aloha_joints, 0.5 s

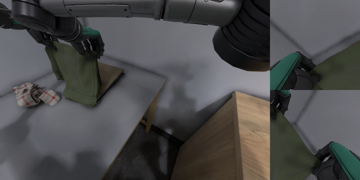R joints 130 -6 -94 77 63 -85 88, 583 168 199, 22 0 -97, 97 -5 22, 3, tips 11 42 122, 20 59 126, 4 61 126, -13 54 122, -28 53 109. L joints 84 58 -34 84 76 -73 -6, 673 357 201, 20 -8 -98, -92 34 -22, 0, tips 21 -44 122, 20 -62 126, 3 -56 124, -13 -51 122, -27 -54 109. Torso joints 113. Base. Head 0 27. Camera 227 0 381, 71 0 -71, 0 -100 0
[1.462, 1.016, -0.597, 1.459, 1.330, -1.269, -0.101, 0.00, 0.021, -0.044, 0.122, 0.020, -0.062, 0.126, 0.003, -0.056, 0.124, -0.013, -0.051, 0.122, -0.027, -0.054, 0.109, 2.277, -0.096, -1.638, 1.352, 1.105, -1.484, 1.529, 0.03, 0.011, 0.042, 0.122, 0.020, 0.059, 0.126, 0.004, 0.061, 0.126, -0.013, 0.054, 0.122, -0.028, 0.053, 0.109, 0.113, 0.000, 0.000, 0.000, -0.001, 0.471]

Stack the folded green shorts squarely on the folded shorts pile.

[1.484, 0.941, -0.646, 1.383, 1.283, -1.216, -0.114, 0.00, 0.022, -0.079, 0.100, 0.020, -0.033, 0.114, 0.004, -0.046, 0.119, -0.013, -0.052, 0.122, -0.027, -0.054, 0.109, 2.210, -0.070, -1.644, 1.326, 1.029, -1.457, 1.503, 0.00, 0.021, 0.077, 0.101, 0.019, 0.034, 0.114, 0.005, 0.046, 0.119, -0.013, 0.051, 0.121, -0.028, 0.053, 0.109, 0.111, 0.000, 0.000, 0.000, -0.002, 0.472]
